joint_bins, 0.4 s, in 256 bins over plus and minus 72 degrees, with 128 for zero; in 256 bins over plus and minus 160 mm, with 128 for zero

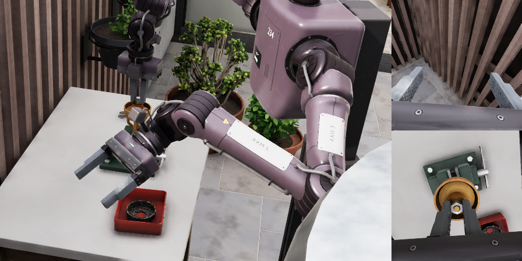R joints 119 37 -116 116 -73 17 107, 424 -142 1014, 0 -1 -100, -87 50 0, 16. L joints 29 63 -22 121 -59 -67 121, 580 359 1091, 80 37 -47, 42 -91 0, 98. Torso joints 759. Base. Camera 662 1371 1839, -22 -83 -51, -97 21 9

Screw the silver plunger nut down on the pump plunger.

126 129 130 127 126 127 202 63 128 128 128 128 129 128 128 227 128 128 128 128
